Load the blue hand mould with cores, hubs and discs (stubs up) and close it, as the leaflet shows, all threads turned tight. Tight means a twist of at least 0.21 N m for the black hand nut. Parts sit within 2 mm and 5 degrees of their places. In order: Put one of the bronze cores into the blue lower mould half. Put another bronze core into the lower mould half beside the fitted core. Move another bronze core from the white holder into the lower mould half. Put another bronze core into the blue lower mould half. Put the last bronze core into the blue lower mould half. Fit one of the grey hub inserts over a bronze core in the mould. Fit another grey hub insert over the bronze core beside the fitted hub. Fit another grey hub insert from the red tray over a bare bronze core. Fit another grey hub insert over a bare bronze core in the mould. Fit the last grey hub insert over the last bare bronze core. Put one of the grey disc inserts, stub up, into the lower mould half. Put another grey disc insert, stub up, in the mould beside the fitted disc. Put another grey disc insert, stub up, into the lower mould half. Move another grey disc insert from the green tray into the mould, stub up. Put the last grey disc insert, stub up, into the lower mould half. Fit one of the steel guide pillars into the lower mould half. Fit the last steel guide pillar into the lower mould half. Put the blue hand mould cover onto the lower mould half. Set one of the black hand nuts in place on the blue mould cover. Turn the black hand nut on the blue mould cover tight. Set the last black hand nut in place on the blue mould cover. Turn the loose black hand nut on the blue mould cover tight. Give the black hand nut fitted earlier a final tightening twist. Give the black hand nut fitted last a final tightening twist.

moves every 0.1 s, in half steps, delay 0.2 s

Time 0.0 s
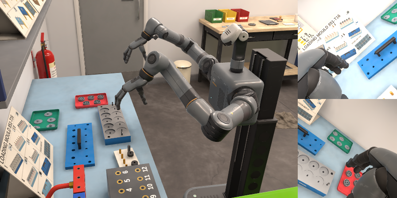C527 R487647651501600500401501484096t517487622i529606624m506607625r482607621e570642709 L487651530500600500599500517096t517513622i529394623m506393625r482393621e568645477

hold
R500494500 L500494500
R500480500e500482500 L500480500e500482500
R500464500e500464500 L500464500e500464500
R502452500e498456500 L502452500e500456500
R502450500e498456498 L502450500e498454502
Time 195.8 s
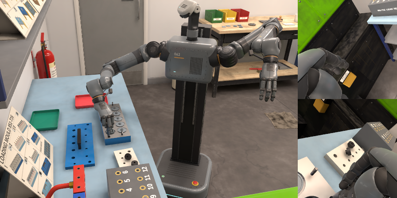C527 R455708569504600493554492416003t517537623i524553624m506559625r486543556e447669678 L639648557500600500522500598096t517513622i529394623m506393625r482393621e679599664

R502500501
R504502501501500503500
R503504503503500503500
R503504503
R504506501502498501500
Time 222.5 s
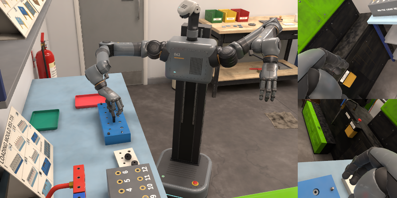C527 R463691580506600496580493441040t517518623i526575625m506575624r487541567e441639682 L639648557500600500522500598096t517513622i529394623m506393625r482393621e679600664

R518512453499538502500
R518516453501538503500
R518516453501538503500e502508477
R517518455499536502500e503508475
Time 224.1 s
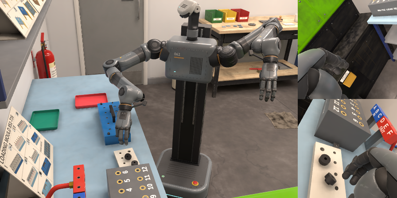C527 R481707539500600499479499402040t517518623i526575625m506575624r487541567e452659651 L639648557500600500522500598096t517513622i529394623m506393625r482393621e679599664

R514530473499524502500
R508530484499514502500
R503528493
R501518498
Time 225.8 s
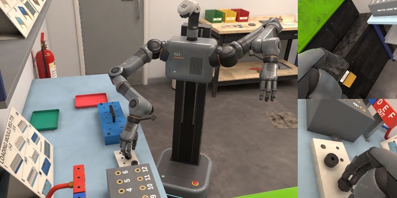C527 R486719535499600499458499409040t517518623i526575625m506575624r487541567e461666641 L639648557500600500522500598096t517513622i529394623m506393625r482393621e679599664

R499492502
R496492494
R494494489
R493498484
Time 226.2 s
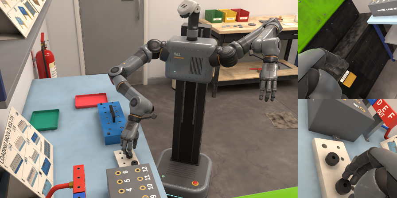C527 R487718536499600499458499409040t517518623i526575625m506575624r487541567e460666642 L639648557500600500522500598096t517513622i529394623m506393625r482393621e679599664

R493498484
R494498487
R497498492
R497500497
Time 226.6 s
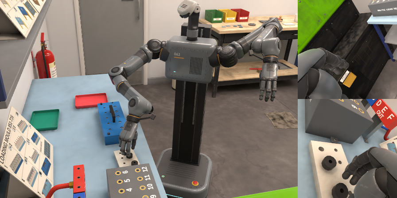C527 R485717533499600500457499409040t517518623i526575625m506575624r487541567e461666640 L639648557500600500522500598096t517513622i529394623m506393625r482393621e679599664

hold
R500500500
hold
Rt500503500i500498500m500498500
R501506503501500498500t500505500i500495500m500495500
R503512503
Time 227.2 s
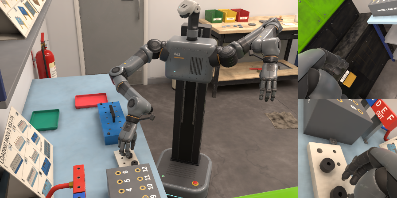C527 R485717531499600500458499409040t517518623i526575625m506575624r487541567e462665639 L639648557500600500522500598096t517513622i529394623m506393625r482393621e679599664

R501518503t500504500i500495500m500495500
R499522502t500504500i500495500m500495500
R500520500t500504500i500495500m500495500
R500514500t500504500i500495500m500495500
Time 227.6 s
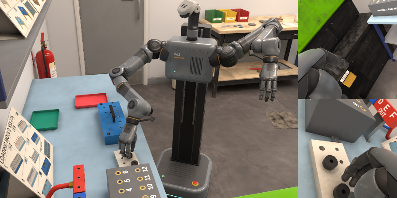C527 R485720532500600500458500409030t517523624i526569625m506569624r487541567e462666640 L639648557500600500522500598096t517513622i529394623m506393625r482393621e679599664

R500508500t500502500i500499500m500499500
Rt501506498i500499499m500499499r500500498
R500496500t501510498i500497499m500497499r500500497
R499484502t501511498m500496499
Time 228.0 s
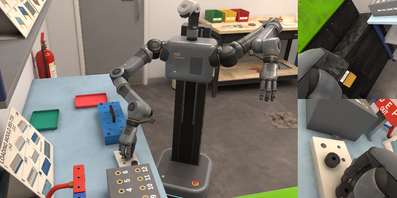C527 R485722532500600500458500409026t517524624i525567625m506566625r487541567e463668640 L639648557500600500522500598096t517513622i529394623m506393625r482393621e679599664

R498466506t501510498i500495499m500495498r500500497
R495456513500498500500i499494499m500494498r500500497
R494466515500486500500r500500497e477478515
R497482514500472500500r500500497
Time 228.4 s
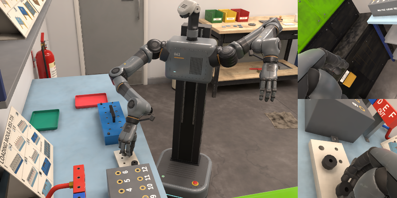C527 R485718533500600500458500409024t517526623i525567625m506567625r487541563e462667640 L639649556500600500522500598096t517513622i529394623m506393625r482393621e679599664

R494488515500466500500
R493488519500464500500r500500497
R491486522500462500500
R491486524502462501500
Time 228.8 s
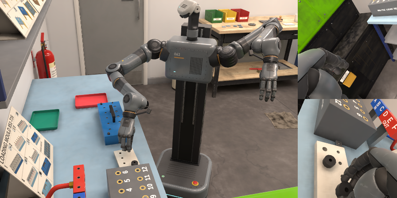C527 R483713536500600500477500403024t517526623i525567625m506566624r487541560e456663645 L639648557500600500522500598096t517513622i529394623m506393625r482393621e679599664

R490486526502464501500r500501498
R491486524501464498500
R493488525501462498500
R493486525500462500500t500510498r500502499
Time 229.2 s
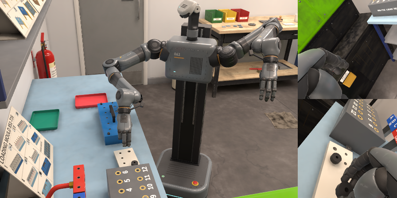C527 R481710542500600500506500400024t517526623i525567625m506566624r487541557e451658651 L639648557500600500522500598096t517513622i529394623m506393625r482393621e679599664

R491486524500464500500
R490486526500464500500
R490486526500464500500
R493486525502462501500
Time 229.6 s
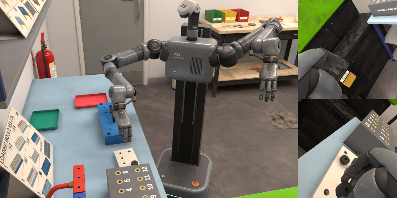C527 R479707547500600500534500406024t516526623i525566625m506566624r486543556e448654656 L639648557500600500522500598096t517513622i529394623m506393625r482393621e679599664

R493488525502462501500
R493486523500464500500
R493490525502464501500e497488501
R490490526502462501500
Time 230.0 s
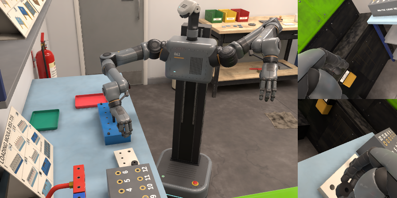C527 R478704553500600500559500419024t516526623i525566625m506566624r486543556e446651659 L639648557500600500522500598096t517513622i529394623m506393625r482393621e679599664

R490492526500462500500
R493496525500462500500
R494498526502464501500
R493498525502464501500
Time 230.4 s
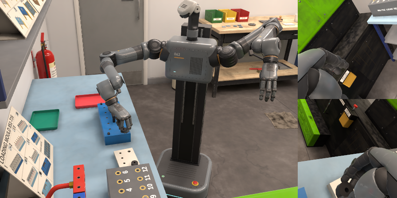C527 R476702558500600499580499439024t516526623i525566625m506566624r486543556e446649659 L639648557500600500522500598096t517513622i529394623m506393625r482393621e679599664

R493500523500462500500
R493502523500462500500
R494504526502464501500
R494506526502464501500
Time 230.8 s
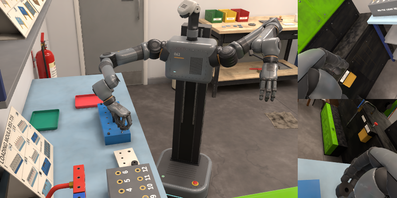C527 R474702564500600499594499465024t516526623i525566625m506566624r486543556e446650658 L639648557500600500522500598096t517513622i529394623m506393625r482393621e679599664

R494506521502464501500t502510498
R495506519502464501500
R495512518500468500500e505498487
R495518518500474500500
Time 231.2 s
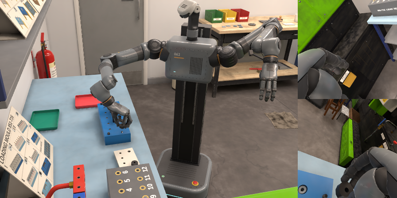C527 R473703569500600500600500492024t516526624i525566625m506566624r486543556e447651656 L639648557500600500522500598096t517513622i529394623m506393625r482393621e679599664

R497522514502486501500
R497526507
R499516504
hold
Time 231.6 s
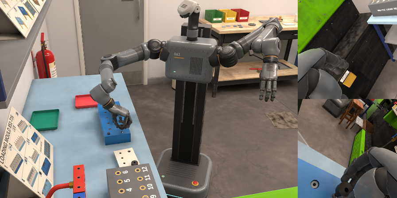C527 R472708572500600500600500508024t517526624i525566625m506566624r486543556e448652654 L639648557500600500522500598096t517513622i529394623m506393625r482393621e679599664

R500500500
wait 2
R500504500498500499500
R500506500
R499508502
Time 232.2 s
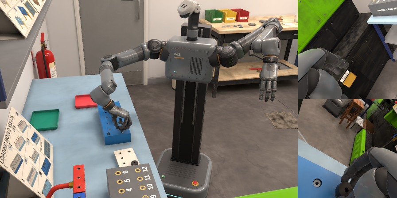C527 R472709573500600500600500507024t517526624i525566625m506566624r486543556e448653654 L639648557500600500522500598096t517513622i529394623m506393625r482393621e679599664

R502510501
R502510501
R500508500
R500506500
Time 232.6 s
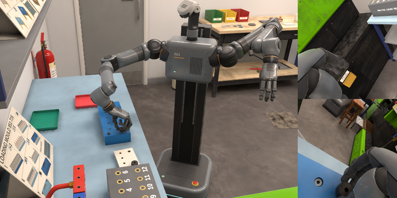C527 R472711573501600500600499507024t517526624i525566625m506566624r486543556e448653654 L639648557500600500522500598096t517513622i529394623m506393625r482393621e679599664

R500500500
hold
R500500500
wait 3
R500502500499510502500
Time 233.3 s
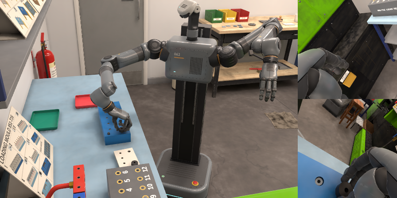C527 R472712573501600500600499507024t517525624i525566625m506566624r486543556e448654654 L639648557500600500522500598096t517513622i529394623m506393625r482393621e679599664

R498504499499524502500t500513497i500494499
R498504499500554500500i500494498
R498504499500586500500
R498504499500600500500t501513497m500495498
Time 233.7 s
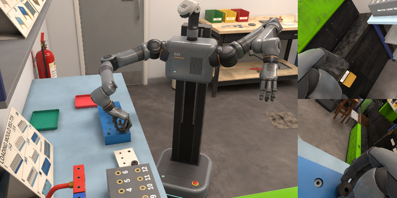C527 R472712573500600500600500493024t517526624i525566625m506566624r486543556e447654657 L639648557500600500521500598096t517513622i529394623m506393625r482393621e679599664

R496504499498600499500e479462578
R496504499498592499500m500494498
R498504499498584499500
R498504499498580499500
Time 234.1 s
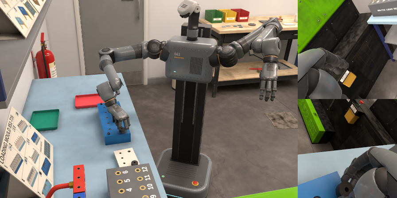C527 R472712573499600501570501429024t516526623i525567624m506566624r486543556e442648673 L639648557500600500522500598096t517513622i529394623m506393625r482393621e679599664

R498504499498578499500e500516528
R499504497498578499500
R499506497498586499500
R498504499498596499500
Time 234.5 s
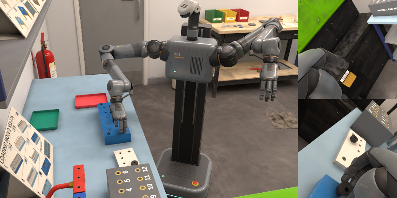C527 R472712573499600501518501402024t516526623i525566624m506566624r486543556e441646680 L639648557500600500522500598096t517513622i529394623m506393625r482393621e679599664

R498504499498602499500
R499506497497604501500e522564442
R498504499499602502500
R498504499500600500500
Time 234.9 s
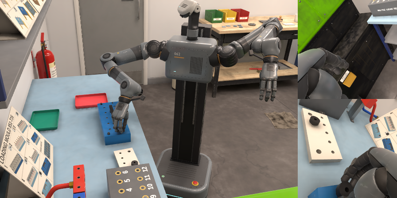C527 R472712572500600500448500415024t516526623i525566624m506566624r486543556e443658677 L639648557500600500522500598096t517513622i529394623m506393625r482393621e679599664

R498504499500568500500
R498504499501526503500
R497504501502506501500
hold
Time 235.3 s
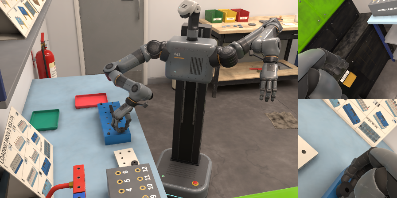C527 R472712572500600499410500457024t515526623i525566624m506566624r486543556e450669664 L639648556500600500521500598096t517513622i529394623m506393625r482393621e679599664

R497504501500500500500t503511498i500495499m500495499
R500504500500498500500t501505499i500498499m500498499
R500504500500494500500t499500500i500501500m500501500
R500504500500490500500t499499500i500501500m500501500
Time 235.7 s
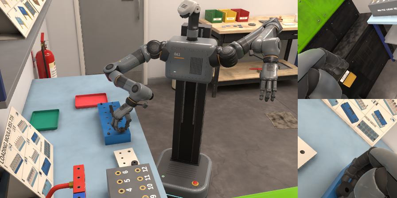C527 R472712572500600500409500458024t516526624i525566624m506566624r486543556e451669663 L639648557500600500522500598096t517513622i529394623m506393625r482393621e679599664

R500502500502484501500t500498500i500502500m500502500
R500502500502454501500t500498500i500502500m500502500
R499502502500420500500t500498500i500502500m500502500e467452564
R499498504500404500500m500502500
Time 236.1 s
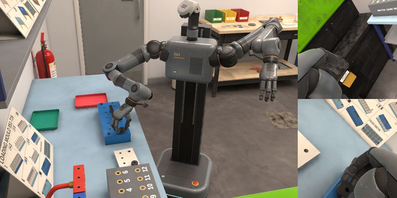C527 R472712572500600500415500447028t516523624i525568624m506568624r486543556e450669664 L639648556500600500522500598096t517513622i529394623m506393625r482393621e679599664

R499498504500400500500m500501500
R500498500500400500500m500501500r500498504e479432548
R501498498500400500500t501500500i500501500r500498506
R500498500501408498500r500499505e491436507
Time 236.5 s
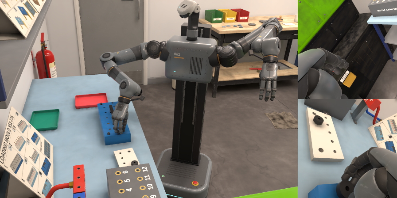C527 R472713573499600501470500404032t516522624i526570624m506570624r486543556e443657678 L639648557500600500522500598096t517513622i529394623m506393625r482393621e679599664

R498496499501418498500r500499504
R496496499500422500500r500499504
R498498499500424500500r500499504
R498498499500424500500
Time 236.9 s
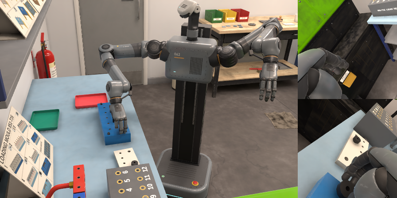C527 R472713573499600501537501407032t517522624i526571624m506570624r487541562e441645680 L639648557500600500522500598096t517513622i529394623m506393625r482393621e679599664

R500498500500416500500
R503498499500406500500r500500501
R502500501502400501500
R500500500502400501500
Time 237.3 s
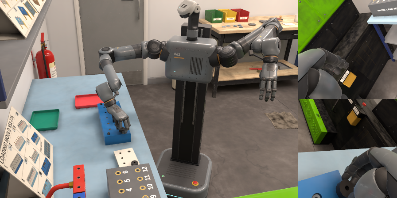C527 R472713573499600500584501446032t517522624i526571624m506571624r487540566e442647672 L639648557500600500522500598096t517513622i529394623m506393625r482393621e679599664

R501500498502400501500
R500500500503400503500e541498409
R500500500503426503500
R498498499501468503500
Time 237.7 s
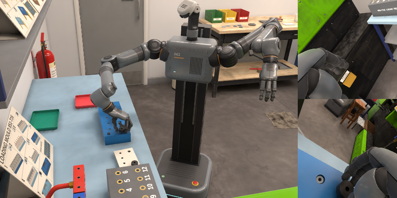C527 R472713573501600499598500519032t517522624i526571624m506571624r487540566e448654654 L639648557500600500522500598096t517513622i529394623m506393625r482393621e679599664

R499500502501492503500
hold
Rt500501500i500501500
R498500499500502500500t500506500i500496500m500496500
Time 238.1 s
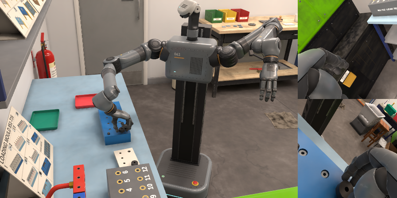C527 R472713573500600500591500542032t517522624i526571624m506571624r487540566e453653645 L639648557500600500521500598096t517513622i529394623m506393625r482393621e679599664

R497500501501504498500
R497500503501506498500t500505500m500496500
R499500504500508500500t500501500i500501500m500500501
R499500502500510500500t501506499i500499500m500498499r500500499
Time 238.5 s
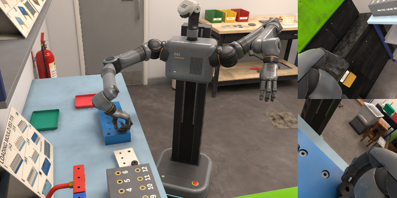C527 R472713573500600500592500540026t516525624i525568624m506568625r487540566e453653646 L639649556500600500522500598096t517513622i529394623m506393625r482393621e679599664

R499500502502516501500t502511497i500496499m500495498r500500497
R499500502500540500500t502510498m500495498
R499500502500572500500t502507498i500497499r500500497e467488562
R499500502500592500500t502508498r500500497
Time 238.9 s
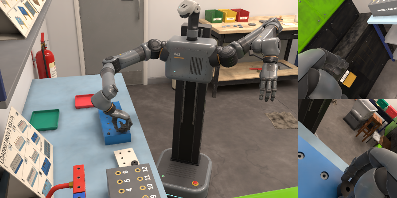C527 R472713573500600501596500529025t516527624i525568624m506568624r487540565e451653648 L639648556500600500521500598096t517513622i529394623m506393625r482393621e679599664

R499500502498600499500t501509497i500496499m500495498
R499500502498598499500t501510497i500495499m500494498r500500497
R498500499498596499500t501511497i500494499m500493498r500500497e479460576
R498500499498590499500
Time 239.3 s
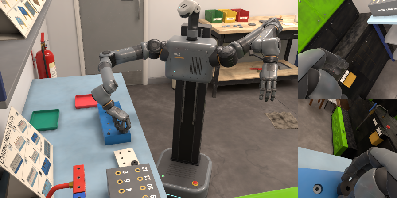C527 R472713573500600501592501461025t517528623i525569624m506569624r487540561e444649663 L639648557500600500522500598096t517513622i529394623m506393625r482393621e679599664

R498498499498582499500r500501498
R498500499498576499500r500501498
R498500499497574501500
R498498499497574501500
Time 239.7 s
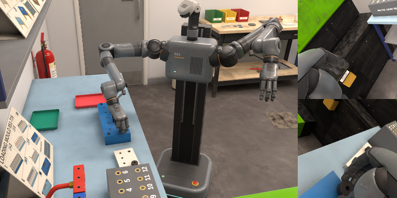C527 R472713573500600501549501413024t517528623i525569624m506568624r487541558e441642677 L639648557500600500522500598096t517513622i529394623m506393625r482393621e679599664

R498500499498580499500r500501499
R498500499500588500500
R499500497500596500500
R499500497498600499500
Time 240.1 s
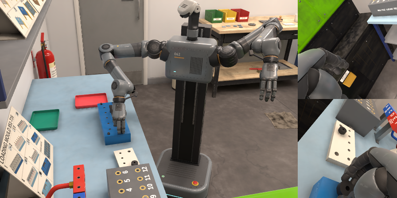C527 R472713573500600501492501400024t517528623i525569624m506568624r487542557e441644680 L639648557500600500521500598096t517513622i529394623m506393625r482393621e679599664

R496500499497600501500
R496500499499600502500
R496498499502586501500
R497498501502548501500
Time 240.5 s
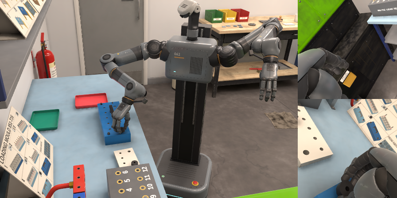C527 R472713573501600500426500433024t517527623i525568624m506567624r486542556e444657671 L639648557500600500521500598096t517513622i529394623m506393625r482393621e679599664

R497500501502516501500
hold
hold
R500500500500500500500
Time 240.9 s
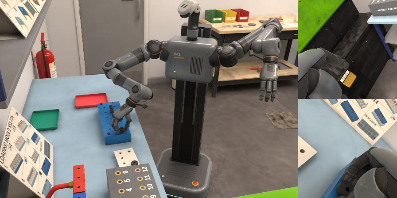C527 R472713572500600500409501459024t517526623i525567624m506567624r486542556e449665662 L639648556500600500522500598096t517513622i529394623m506393625r482393621e679599664

hold
hold
hold
R500500500500500500500
hold
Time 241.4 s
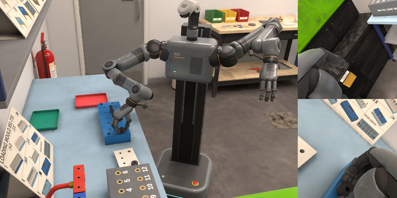C527 R472713572500600500408500460024t517527623i525567624m506567624r486542556e449665662 L639648557500600500522500598096t517513622i529394623m506393625r482393621e679599664

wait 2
R497500501500498500500t500510498i500496499m500496498
R497498503500494500500t500504499i500499499m500498499
R497498503500490500500t500499500i500501500m500501500
R497500501500480500500t500499500i500501500m500501500
R497500501500448500500t500498500i500502500m500502500
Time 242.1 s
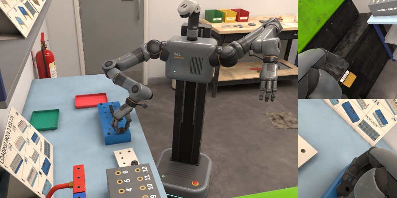C527 R472713572500600500410500457025t517526623i525568624m506567624r486542556e449664662 L639649556500600500522500598096t517513622i529394623m506393625r482393621e679599664

R499500502500416500500i500502500m500502500
R499500504500402500500i500501500m500502500e471438570
R499500502500400500500t499500500
R501500503500400500500m500501500r500499502
